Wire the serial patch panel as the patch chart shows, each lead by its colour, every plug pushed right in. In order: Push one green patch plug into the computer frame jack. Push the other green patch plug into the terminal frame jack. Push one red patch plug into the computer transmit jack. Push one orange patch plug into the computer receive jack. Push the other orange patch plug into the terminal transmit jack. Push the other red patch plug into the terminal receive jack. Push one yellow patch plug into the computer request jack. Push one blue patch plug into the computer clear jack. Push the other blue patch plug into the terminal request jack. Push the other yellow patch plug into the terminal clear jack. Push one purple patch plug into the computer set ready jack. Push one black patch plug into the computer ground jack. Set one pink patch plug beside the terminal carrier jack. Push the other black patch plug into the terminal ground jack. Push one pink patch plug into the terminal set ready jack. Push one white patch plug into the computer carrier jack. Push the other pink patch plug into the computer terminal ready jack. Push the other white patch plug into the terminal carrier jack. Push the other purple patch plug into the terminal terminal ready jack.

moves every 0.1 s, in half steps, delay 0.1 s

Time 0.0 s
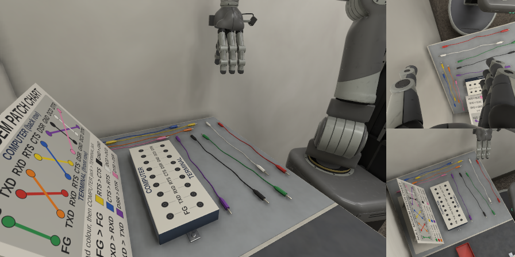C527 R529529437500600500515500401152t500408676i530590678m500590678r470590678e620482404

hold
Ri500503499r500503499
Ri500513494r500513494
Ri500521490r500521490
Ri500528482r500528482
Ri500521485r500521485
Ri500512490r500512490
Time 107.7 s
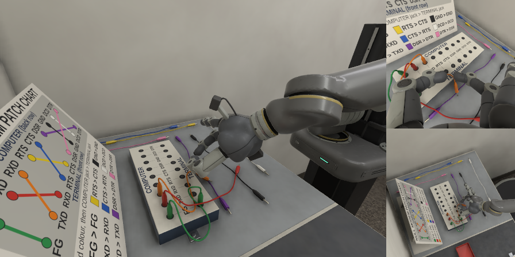C527 R501573351429564531533491594012t500480657i530624657m500516660r470624657e645501344

R511502540502460470500t500496500m500504500e461414605
R515504541504460471500e457428600
R520516527507458470500t500498500e457444590
R527526507510458470500
R521528491510466475500
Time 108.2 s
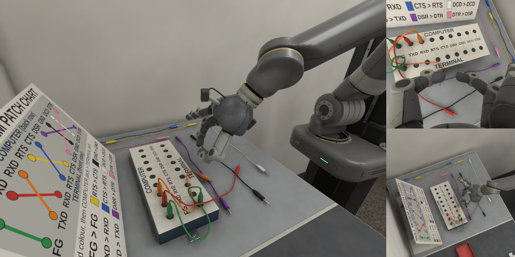C527 R506575361445583505486485598021t500476657i530625657m500521660r470625657e634479372

R513524482509476481500
R506516485505486489500
R502506494
hold
hold
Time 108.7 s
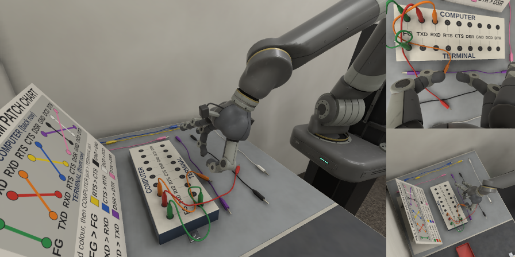C527 R509581358457590501465482592022t500476658i530625657m500522660r470625657e627477377

R492520497499496502500
R486540495498494503500
R486554495498494503500
R489558495499494504500
R494546498
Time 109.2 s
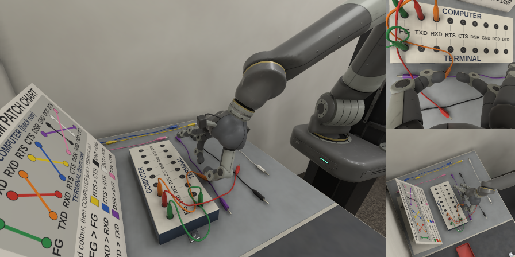C527 R507588357455589498462482591022t500476658i530625657m500522660r470625657e623478375

R498530499
R500512500
hold
hold
Rt500505500m500496500
Rt500506500m500495500
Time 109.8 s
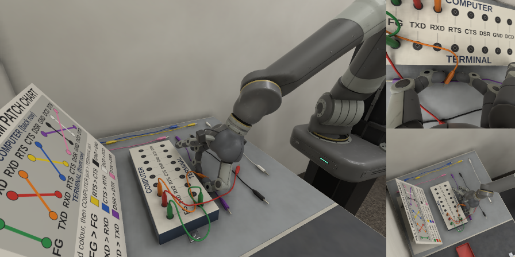C527 R506595357454589498461482590022t500476658i530625657m500522660r470625657e620480373

hold
Rt500504500m500495500
Rt500503500m500495500
Rt500499499i500499501m500497498r500499501
Rt500501498i500494505m500494497r500496504
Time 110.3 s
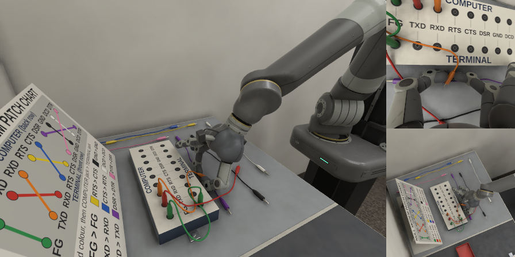C527 R506595357454589498461482590011t500482658i530625657m500517661r470625657e620480373

Rt500504497i500493506m500492495r500493506
Ri500493506r500493506
Rt500506498i500492506m500493497r500492506
Ri500492506r500492506
Ri500492506r500492506
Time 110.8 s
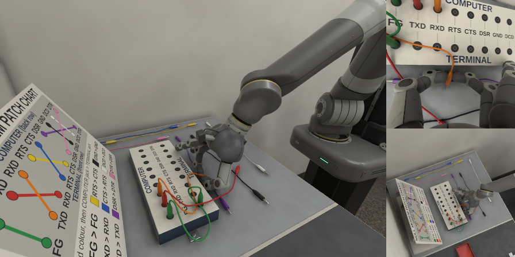C527 R506595357454589498461482590008t500482657i530618663m500513658r470618662e620480373

Rt500506498i500492505m500493498r500492505
Rt500506497i500492505r500492505
Ri500493504r500492505
Rt500506497i500492505m500492497r500492505
Rr500492504
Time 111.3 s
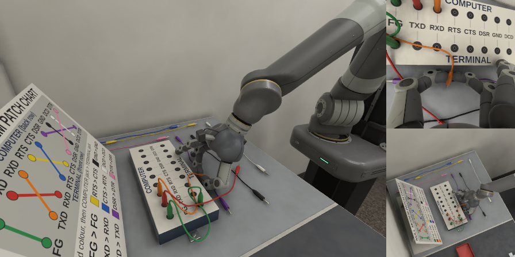C527 R506595357454589498461482590007t500483657i530608670m500513659r470607670e620480373

hold
Ri500495503r500496502
Rr500496502
hold
hold
R501492498498502499500
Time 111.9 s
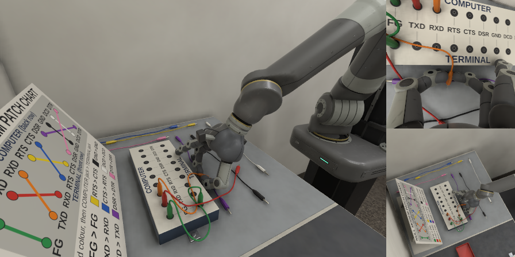C527 R506595357453589498461481590007t500483658i530606671m500513659r470595676e620480373

R501482498498506499500
R500476500500514497500
R498474499498524499500
R500472497500534500500
R499468494500540500500
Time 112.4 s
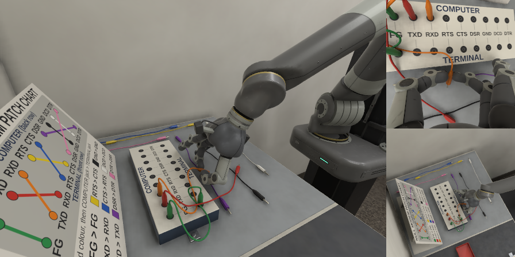C527 R506590357455589504475483595006t500483658i530602674m500513659r470595676e623481369

R498466493500546500500
R498466493503550500500
R498468489503552500500
R496470485502552501500
R495472484501552508500
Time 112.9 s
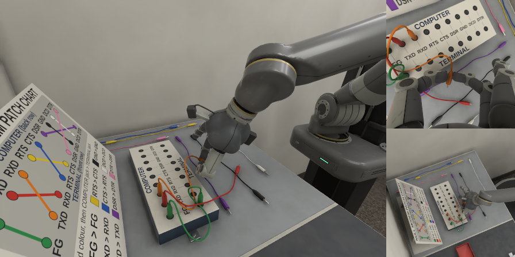C527 R506581355460589523515482597006t500483658i530601674m500513659r470595676e629494351

R494474481504550515500
R495476476509546521500
R493476475513544527500
R491480471516540532500
R489484467521534533500
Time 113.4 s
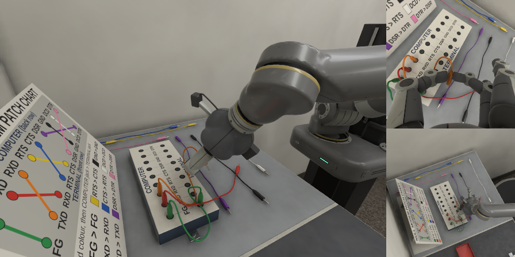C527 R505572349461579548564486575006t500483657i530601674m500513659r470595676e629514334

R488492462527518537500
R485502459532502541500
R486518465531496540500
R485534479529498536500
R485540497520498527500
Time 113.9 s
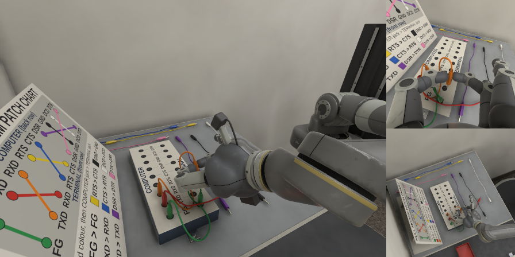C527 R501573340444546569576495565006t500483657i530601674m500513659r470595676e633545322

R489536505513498517500
R495520506
hold
hold
R503508502
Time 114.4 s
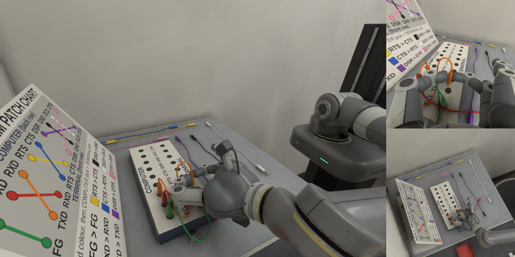C527 R499579340439534572576497565006t500483657i530601674m500513659r470595676e635561320

R506516502
R505514504i500499500m500491495
R500508503
R500506500
R501504498i500497501m500491496
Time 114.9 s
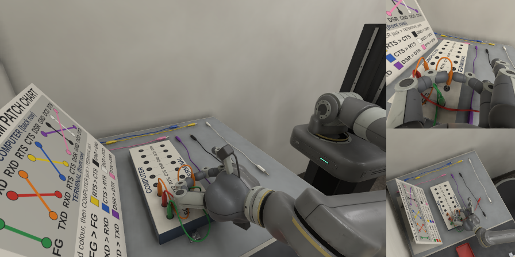C527 R500582341439534572576497565006t500483657i530600674m500513659r470595676e636562320

R502502494
R503500492i500496502
R503500492
R503500492
R500500493t500504498i500498501m500494497
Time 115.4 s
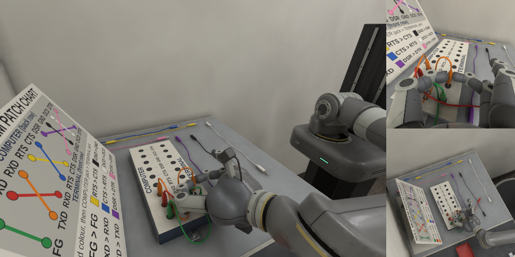C527 R500582339439534572576497565006t500483657i530596676m500513659r470595676e636562320

R500502493m500495498
R502502494t500503499i500501499m500496499r500502499
Ri500504498r500504498
Ri500505497r500506497
Ri500505497
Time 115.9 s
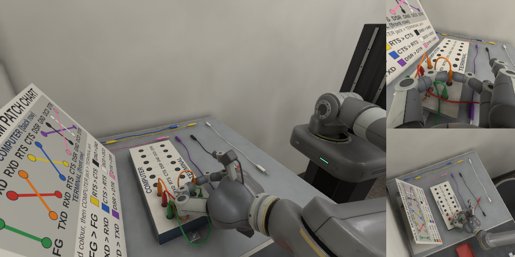C527 R501582337439534572576497565006t500484658i530597675m500513660r470597675e636563320

hold
Ri500503499r500503499
Rt500504498i500503499m500494497r500503498
Rt500507496i500503499m500489494r500503498
Rt500510494i500499500m500483490r500499500
Rt500510494i500496502r500496502
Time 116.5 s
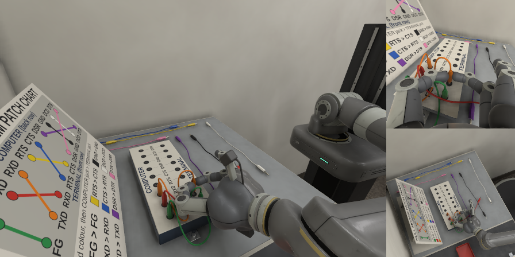C527 R501582337439534572576497565005t500484658i530603672m500513660r470602672e636563320

Rt500510495i500495503r500494503
R500502500i500494503r500494503
R500504500
R500506500t500510495m500484491r500497501
R499508502t500513493i500498501m500480488r500498501
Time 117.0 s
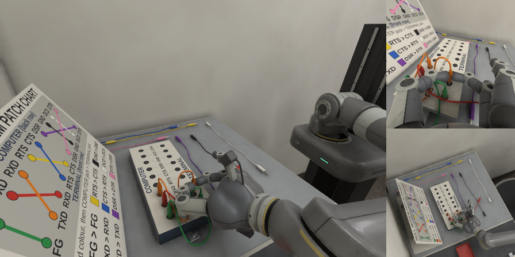C527 R501583337439534572576497565003t500485657i530596676m500512659r470596675e636563320

R499512502t500515491m500477485
R500516500t500517490m500474483
R502518501t500519488m500471479
R502520501t500520486m500468476
R499522502t500522485m500467475
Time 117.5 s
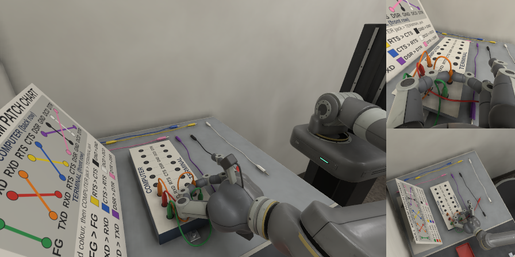C527 R501584337439534572576498565003t500485657i530595676m500511659r470595676e636564320

R499524502
R500520503
R502520504
R500522503
R497522500
R499520502
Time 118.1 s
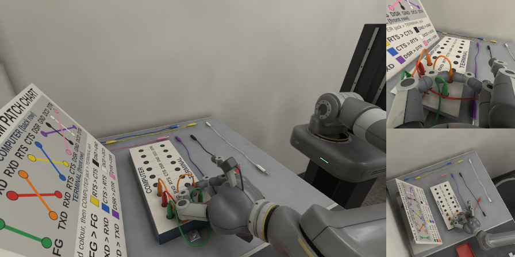C527 R501586337439533572576498565003t500486657i530595676m500512659r470595676e636565319

hold
hold
R500512503t500519487i500502499m500470478r500503499
R500504503t500510493i500514492m500482489r500514493
Rt500499499i500524486m500499498r500523486
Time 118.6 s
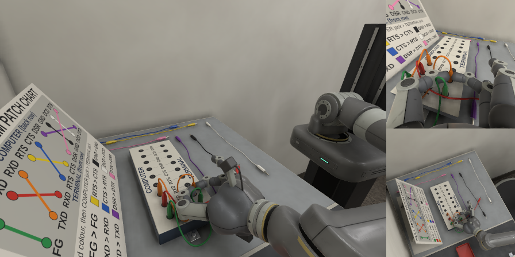C527 R501586337439534572576498565003t500486657i530596676m500512659r470597676e636565320

R500502503t500495501i500522486m500506501r500522486
R498494503t500495501i500516489m500507501r500518486
R498486503t500495501m500507501
R498488503i500509492m500503501
R498494503t500505500i500506495m500496500
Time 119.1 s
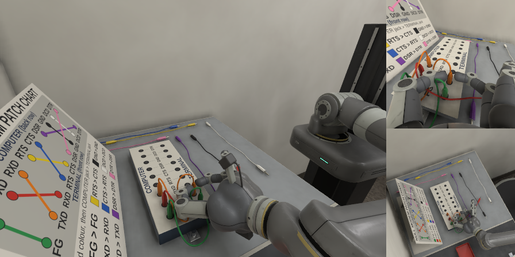C527 R500584338439534572576497565015t500480658i530620662m500518660r470623658e636564320

hold
R499500504m500495500
Rt500499500i500501499m500495500
Rt500503498m500494497r500500501
R500502503t500512492i500497503m500481488r500497503
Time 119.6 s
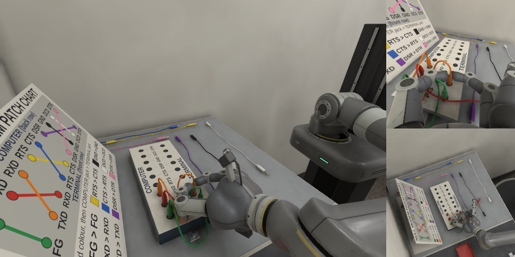C527 R500583338439534572576497565007t500483658i530624657m500514661r470624657e636563320

R499504502t500521487i500493506m500471478r500493506
R500506500t500523485i500493506m500468475r500493506
R500510500i500492506m500469476r500492506
R502514501i500492506r500492506
R502518501i500492506r500492506
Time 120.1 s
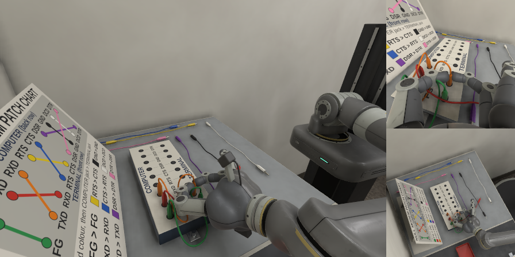C527 R500584338439534572576498565003t500485657i530616664m500512658r470616664e636564320

R502522501i500492505r500492505
R502526501i500492505r500492505
R503528502i500493504r500492505
R503530502t500521487i500492504r500492505
R502530501r500492505
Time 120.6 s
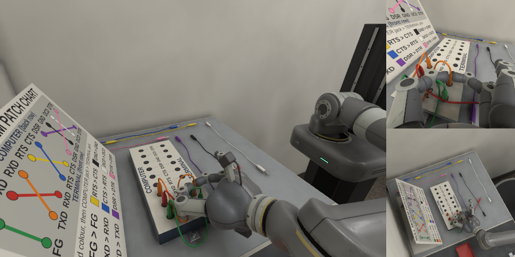C527 R500584338439534572576498566003t500485656i530605671m500512658r470605671e636564320

R500530500i500494503
Ri500494503
R502530501
hold
hold
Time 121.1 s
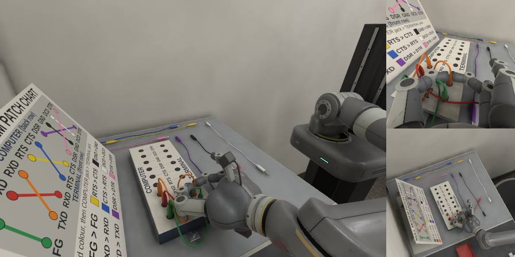C527 R500584338439534571576498566003t500485656i530596676m500512658r470598676e635564320

R502524501t500519489i500502499m500471480r500503498
R502518501t500510494i500513493m500484490r500512493
R502512501t500499500i500517491m500500499r500520487
R502508501t500495501i500521487m500506501r500517489
Rt500495502i500516489m500507502r500514490
R502504501t500495501i500510492m500507502r500510491
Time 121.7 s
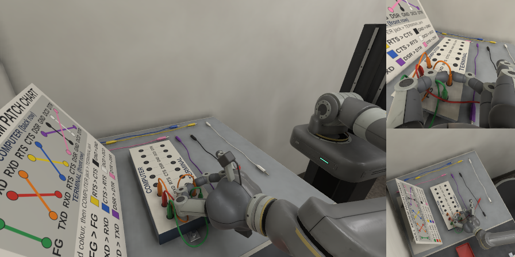C527 R500584338439535572576498565007t500483657i530612668m500514659r470614665e636563320

R505488496i500508493m500504501
R510474493m500501500
R519458494495500496500m500499500
R527448500487500488500
R531452512478496476500r500501500
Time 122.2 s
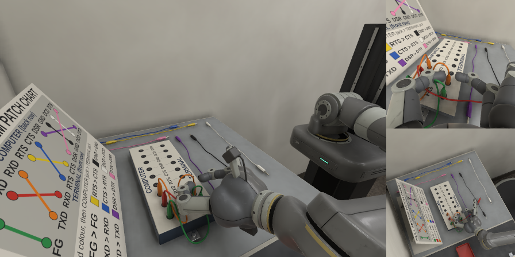C527 R502579337440536571576497565018t500478658i530624657m500519660r470624657e638560320

R529466521469492468500
R526478522466486465500t500501501
R522484521470478466500t500501500e514362552
R520490520475472467500t500502500e508372560
R519492521475472467500e497388562
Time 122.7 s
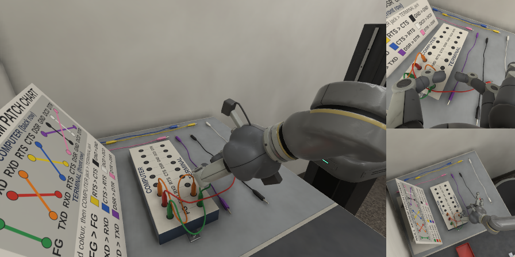C527 R510571341448568551566495575017t500478658i530625657m500518660r470625657e642526328

R519492521476472465500
R519492521480468463500
R516494522483466463500
R516498522485466462500
R518498523488466462500
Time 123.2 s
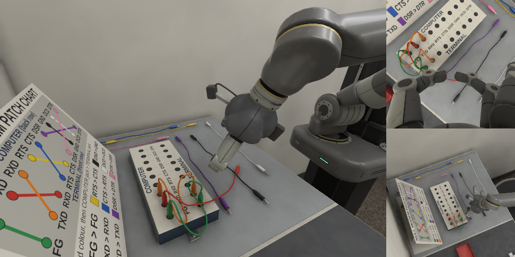C527 R516570346465591521539494592016t500479658i530625657m500518660r470625657e637496349

R518498523491464464500
R518500523495460466500
R518500523496458468500
R520502524499456474500
R522504528502452484500t500499500m500501500
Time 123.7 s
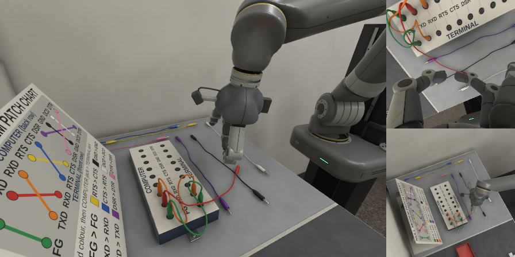C527 R522570352493600507500493600016t500479658i530625657m500518660r470625657e622483367

R524506528501450491500
R524508528500448497500
R523512529500448500500
R523514529500448500500
R522518528501450498500
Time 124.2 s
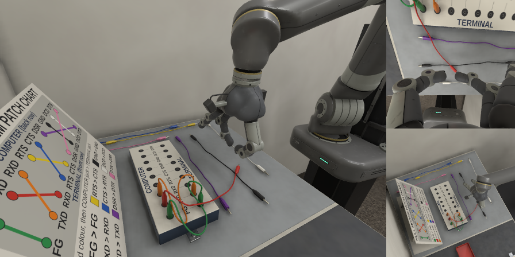C527 R528571359498600505456494590017t500479658i530625657m500519660r470625657e622476381

R522520528501450498500
R522526528500448500500
R520534524500450500500
R513536517500460500500
R507532508500470500500
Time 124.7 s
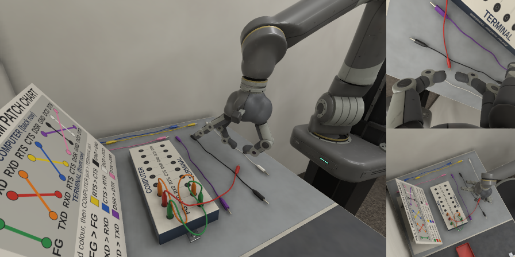C527 R534579368495600504415494553017t500479658i530625657m500519660r470625657e623472395

R502518504500484500500
hold
hold
R498520493500500500500
R494540488500498500500
